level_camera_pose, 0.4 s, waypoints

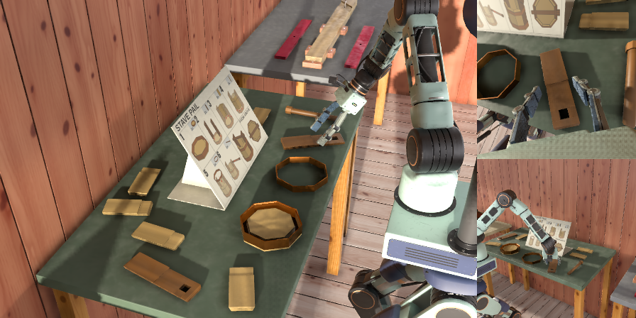R 237 998 1586, -60 80 -8, -13 0 99, 78. Base. Camera 1856, -2 57 82, 100 3 0
R559750646440580492487500599078 B500500500

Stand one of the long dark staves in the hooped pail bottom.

R559753646440580492487500599078
